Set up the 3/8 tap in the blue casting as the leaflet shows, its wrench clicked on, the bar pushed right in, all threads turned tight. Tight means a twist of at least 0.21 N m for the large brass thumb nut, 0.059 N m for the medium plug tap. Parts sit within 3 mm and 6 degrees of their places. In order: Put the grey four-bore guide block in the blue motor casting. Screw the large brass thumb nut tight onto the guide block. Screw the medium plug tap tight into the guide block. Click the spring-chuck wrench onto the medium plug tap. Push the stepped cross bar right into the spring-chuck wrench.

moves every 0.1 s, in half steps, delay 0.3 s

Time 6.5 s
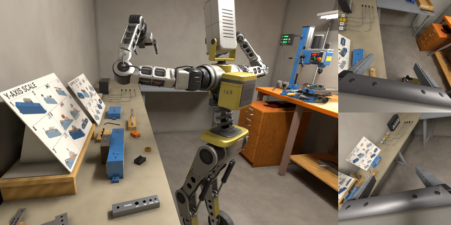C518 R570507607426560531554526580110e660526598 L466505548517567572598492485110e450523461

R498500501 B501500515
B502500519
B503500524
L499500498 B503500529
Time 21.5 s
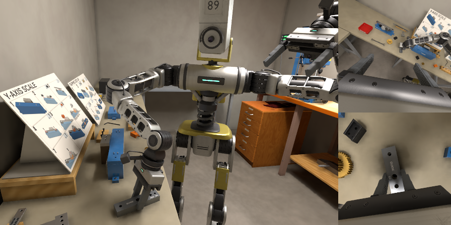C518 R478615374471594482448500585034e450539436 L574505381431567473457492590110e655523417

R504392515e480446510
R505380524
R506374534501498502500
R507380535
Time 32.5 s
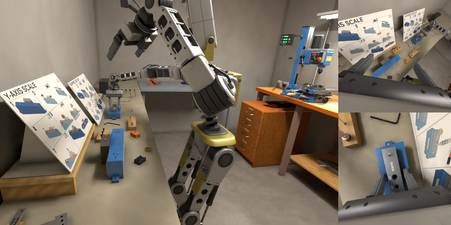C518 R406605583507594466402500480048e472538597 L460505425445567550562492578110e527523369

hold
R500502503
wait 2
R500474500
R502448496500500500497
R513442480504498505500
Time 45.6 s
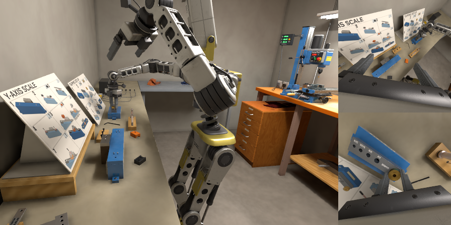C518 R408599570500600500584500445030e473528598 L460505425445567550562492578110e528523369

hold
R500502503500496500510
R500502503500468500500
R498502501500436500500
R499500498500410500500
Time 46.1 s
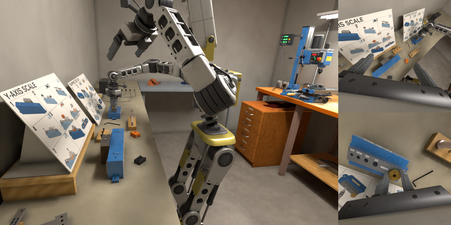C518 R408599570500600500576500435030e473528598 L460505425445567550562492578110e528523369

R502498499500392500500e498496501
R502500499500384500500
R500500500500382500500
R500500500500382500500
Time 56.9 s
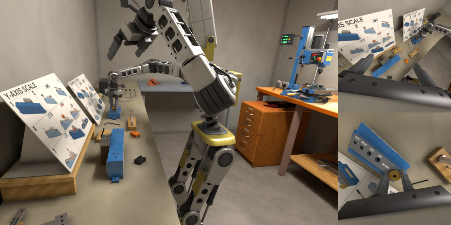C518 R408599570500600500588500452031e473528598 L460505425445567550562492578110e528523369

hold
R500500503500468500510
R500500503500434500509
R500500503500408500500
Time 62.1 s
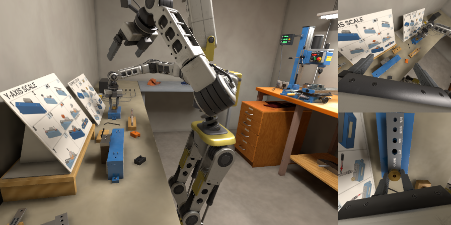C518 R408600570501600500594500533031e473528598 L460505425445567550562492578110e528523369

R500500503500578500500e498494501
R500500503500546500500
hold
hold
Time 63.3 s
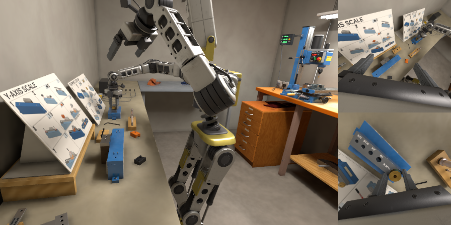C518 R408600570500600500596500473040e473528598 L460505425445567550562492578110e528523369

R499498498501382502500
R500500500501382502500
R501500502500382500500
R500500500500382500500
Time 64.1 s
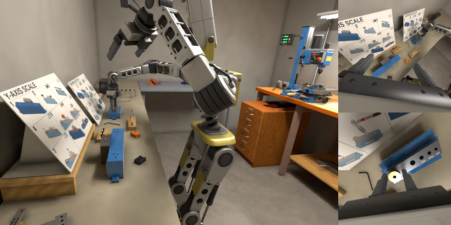C518 R408600570500600500505500600040e473529598 L460505425445567550562492578110e528523369

R500500500500382500500
R500500500500382500500
R500500500500382500500
R500500500500382500500e496496498
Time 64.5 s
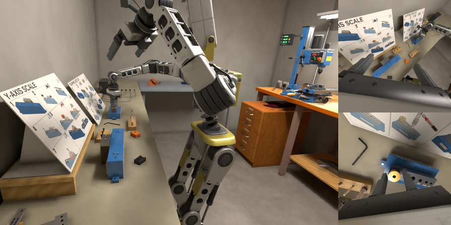C518 R408600570500600500425500566040e473529598 L460505425445567550562492578110e528523369

R500500500500382500500
R499500498500382500500
R500500500500382500500
R500500500500382500500
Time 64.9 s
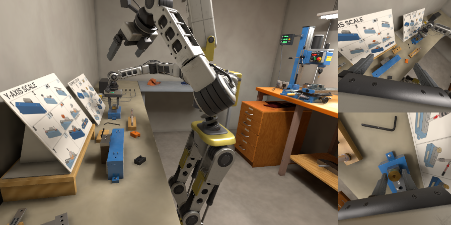C518 R408600570500600500402500482040e473529598 L460505425445567550562492578110e528523369

R501500502500386500500
R500500500500402500500e501494502
R500500500500428500460
R499500498500486500500
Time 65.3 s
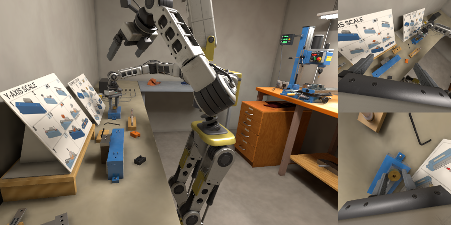C518 R408600570500600500453500412040e473530598 L460505425445567550562492578110e528523369

R500500500500548500500
R500500500500588500500
R500500500500610500500
R500500500500616500500
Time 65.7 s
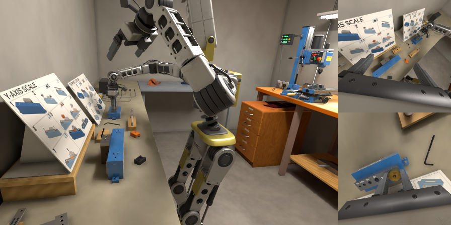C518 R408600570500600500499500400031e473529598 L460505425445567550562492578110e528523369

R500500500500618500500
R500500500499618498500e496492498
R499500498499618498500
R499500498500618500500
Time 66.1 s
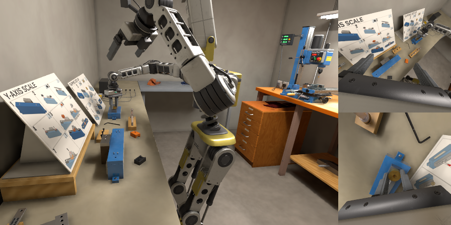C518 R408600570500600500430500429031e473530598 L460505425445567550562492578110e527523369

R499500498500618500500
R499500498500618500500
R497500500500618500500
R497500500500618500500
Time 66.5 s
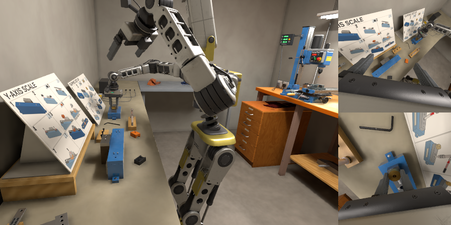C518 R408600570500600500401500511030e473529598 L460505425445567550562492578110e528523369

R497500500500618500500e496494498
R497500500500618500500
R496500501500618500500
R496500501500618500500
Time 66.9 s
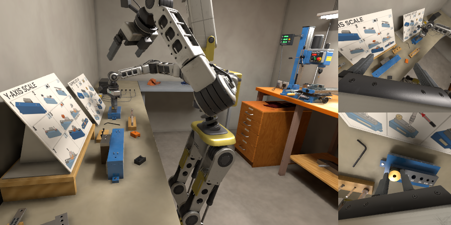C518 R409600570500600500447500585030e473529598 L460505425445567550562492578110e528523369

R496500501501618502500
R496500501501620502500
R497500502500620500500e497494500
R497500502500618500500
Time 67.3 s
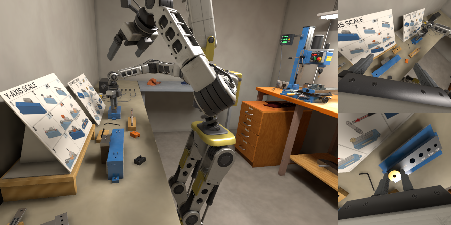C518 R409600570501600500533500595030e473529598 L460505425445567550562492578110e528523369

R497502502501618502500
R497502502502618499500
R497502502500616500500
R497500502500600500500
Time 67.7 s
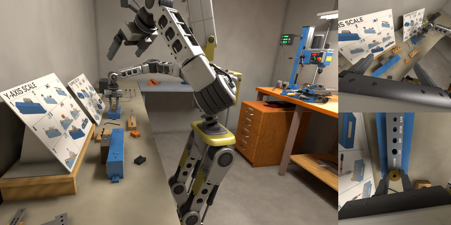C518 R408600570500600499594500533030e473528598 L460505425445567550562492578110e528523369

R500500503500578500500
R500500503500544500500
R500500503500516500500
hold
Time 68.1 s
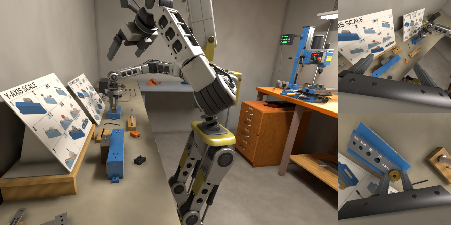C518 R408600570500600500588500452030e473529598 L460505425445567550562492578110e528523369

hold
R500500503500474500510
R500500503500444500500e497496500
R498500501500414500500
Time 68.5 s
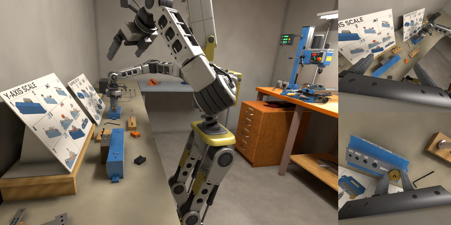C518 R408600570500600500576500435030e473529598 L460505425445567550562492578110e528523369

R499500498500392500500
R500500500501384502500
R500502500501382502500
R502502499500382500500e497496500
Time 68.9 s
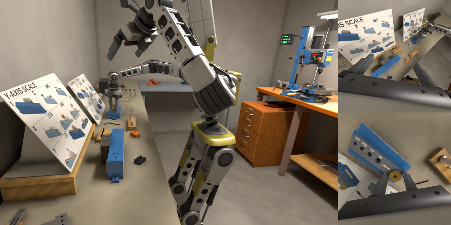C518 R408600570500600499595500469040e473528598 L460505425445567550562492578110e528523369

R500500500500382500500
R500498500500382500500
R501500502500382500500
R500500500500382500500
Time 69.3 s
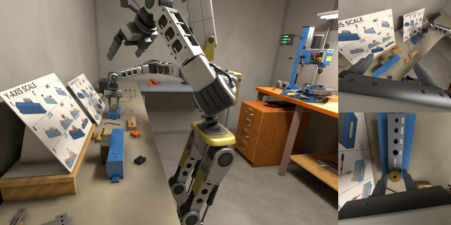C518 R408600570500600500584500554040e473529598 L460505425445567550562492578110e528523369

R500500500500382500500
R500500500500382500500
R500500500500382500500e500496500
R500500500500382500500
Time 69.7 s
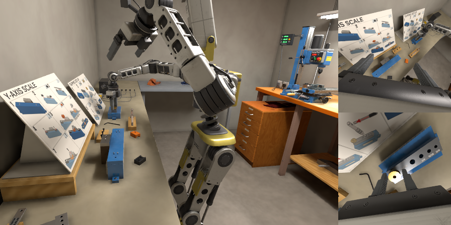C518 R408600570500600500510500600040e473529598 L460505425445567550562492578110e528523369

R500500500498382501500
R500500500500384500500
R500500500500384500500
R500500500500382500500e501494502
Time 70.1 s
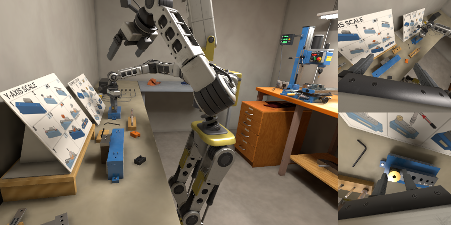C518 R408600570500600500428500569040e473529598 L460505425445567550562492578110e528523369

R500500500500382500500
R500500500500382500500
R500500500500382500500
R500500500500382500500
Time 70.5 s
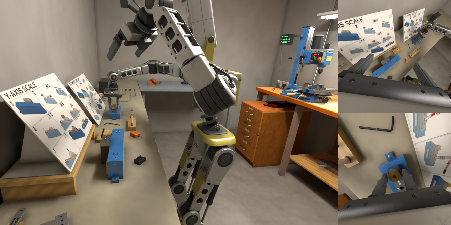C518 R408600570500600500401500487040e473529598 L460505425445567550562492578110e528523369

R500500500500386500500
R500500500500406500500
R500500500500436500460
R500500500500488500500
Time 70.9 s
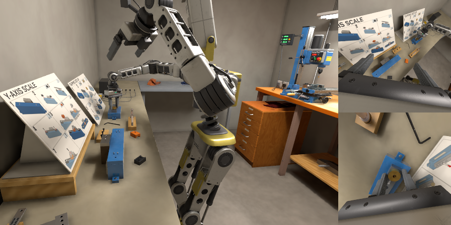C518 R408600570500600500448500414040e473530598 L460505425445567550562492578110e528523369

R500500500500542500500e496494498
R500500500500582500500
R500500500500606500500
R500500500500616500500
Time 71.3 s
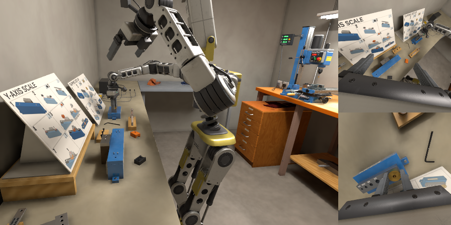C518 R408600570500600500491500400030e473530598 L460505425445567550562492578110e528523369

R500500500500618500500
R500500500500618500500e496496498
R499500498500618500500
R499500498500618500500
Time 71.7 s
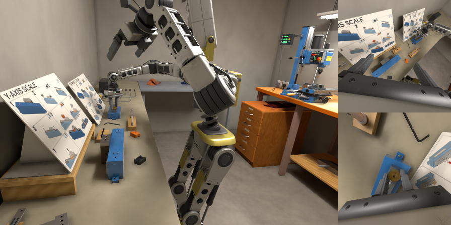C518 R408600570500600500426500433030e473530598 L460505425445567550562492578110e528523369

R499500498500618500500
R497500500500618500500
R497500500500618500500e496494498
R497500500500618500500
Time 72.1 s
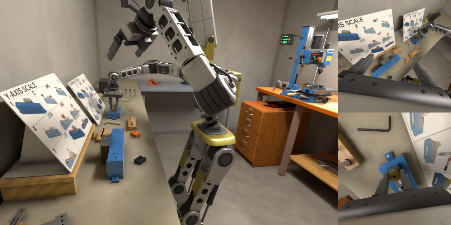C518 R408600570500600500401500516030e473529598 L460505425445567550562492578110e528523369

R497500500500618500500
R497500500500618500500
R497500500500618500500
R496500501500618500500
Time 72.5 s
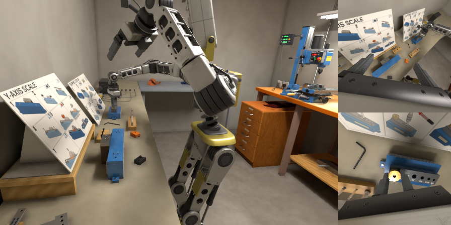C518 R409600570500600500451500587030e473529598 L460505425445567550562492578110e528523369

R496500501500618500500e500492500
R496500501500620500500
R496500501500620500500
R497500502500618500500
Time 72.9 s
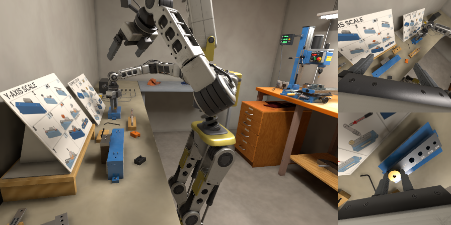C518 R409600570500600500538500593030e473529598 L460505425445567550562492578110e528523369

R497500502500618500500
R497500502500618500500
R497500502500616500500
R497500500500598500500e500496500
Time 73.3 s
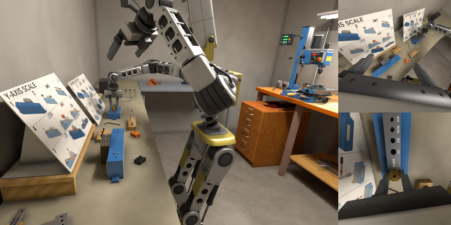C518 R408600570500600500596500528030e473529598 L460505425445567550562492578110e528523369

R497500500500572500500
R497500500500538500500
R498500501500514500500
hold
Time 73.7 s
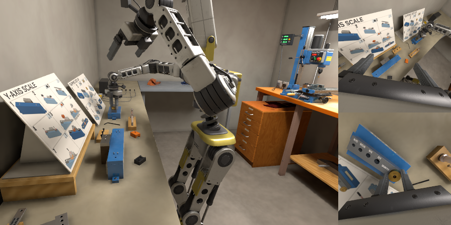C518 R408600570500600500586500449031e473529598 L460505425445567550562492578110e528523369

hold
R498500501500504500510
hold
hold
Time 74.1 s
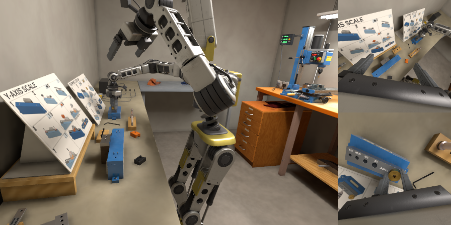C518 R408600570500600500577500436031e472529598 L460505425445567550562492578110e528523369

hold
hold
hold
R500476500
R503452498500496500481
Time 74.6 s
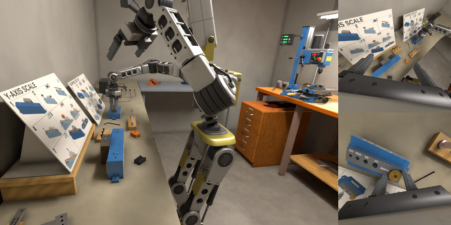C518 R408600570500600500576500435041e472529598 L460505425445567550562492578110e528523369

R514450489501480502500
R524464479501458504500
R528476471502430506500
R532482466506408511500e522490519
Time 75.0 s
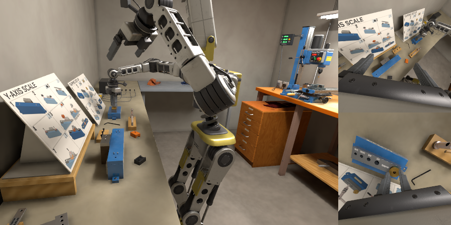C518 R409594570500600500578500437022e473527599 L460505425445567550562492578110e528523369

R532490466508400514500e522492519
R530494470511398514500e521498517
R526496472514396512500e519498515
R526496472516396511500
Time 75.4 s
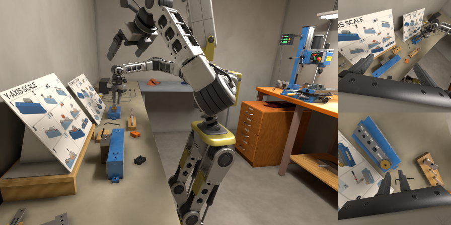C518 R415588563493600501599508490022e477525602 L460505425445567550562492578110e528523369

R525496471517398509500
R525496473518400507500
R526498475518398501500
R526498475520398497500
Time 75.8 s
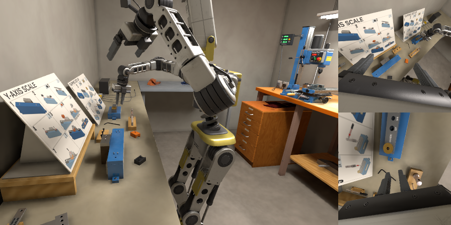C518 R421588556482598502575513565022e481524606 L460505425445567550562492578110e528523369

R528498474519398495500e492494493
R529498472517398492500e491492492
R529498472516398488500e488494491
R531498474513398485500e486494488
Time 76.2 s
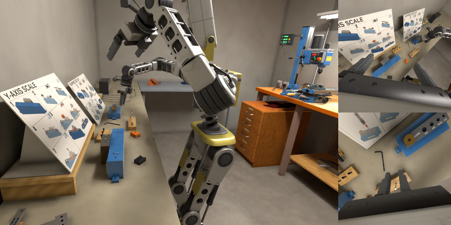C518 R427587551480598501508500600022e482525606 L460505425445567550562492578110e528523369

R534496472511396484500e485490487
R535498470508396484500
R537498466506396485500
R539500465504398489500
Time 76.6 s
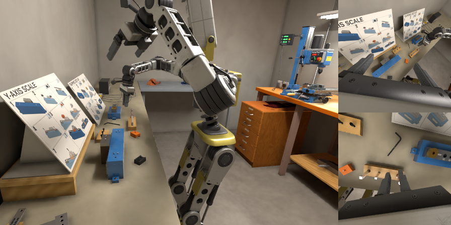C518 R434586545489599500435493575022e480523605 L460505425445567550562492578110e528523369

R536506468501412494500
R531512471500430497500
R521522481500458500500e491498492
R510528490500484500500
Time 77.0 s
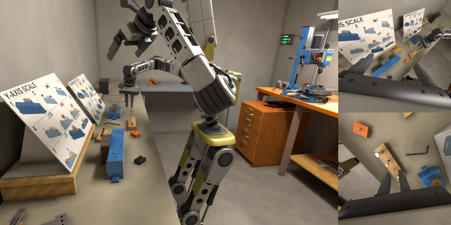C518 R442586537499600500400499508022e476522601 L460505425445567550562492578110e528523369

R504518495
hold
R500500500500500500500
hold
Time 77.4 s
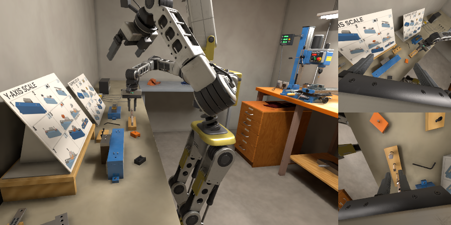C518 R446591534500600500402500481022e474523599 L460505425445567550562492578110e528523369

R498502501
R498518501
R500536503
R500540503
R500536500
R499534498
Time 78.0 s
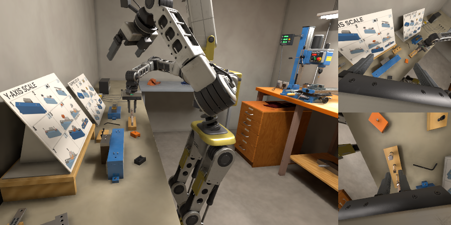C518 R446594534500600500402500481022e473524599 L460505425445567550562492578110e528523369

R500530500
R500518500
hold
hold
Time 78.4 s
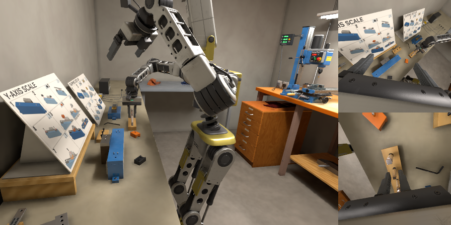C518 R446602534500600500402500481022e472527598 L460505425445567550562492578110e528523369

R501500502500500500478
hold
R500500500
hold
hold
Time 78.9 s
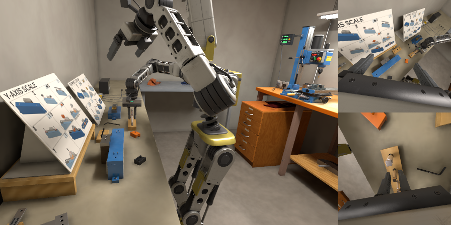C518 R446603534500600500402500481017e472527598 L460505425445567550562492578110e528523369

hold
R500470500
R497440502
R490430513
R478436530499500506500
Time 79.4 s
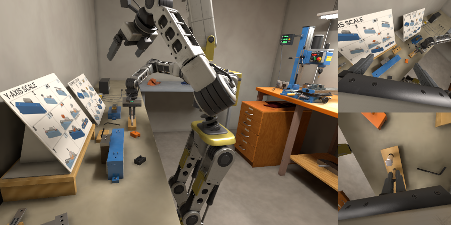C518 R446603534500600500402500481008e472527598 L460505425445567550562492578110e528523369

R453442557499500518500
R432448580502500532500
R420458596506500541500
R415468603509500538500
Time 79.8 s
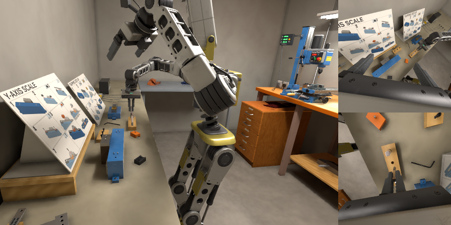C518 R443590537498600500402498481008e476524601 L460505425445567550562492578110e528523369

R419482605508500517500
R425494603505500491500
R438504590499500473500e474488482
R450510576495500464500e453482468
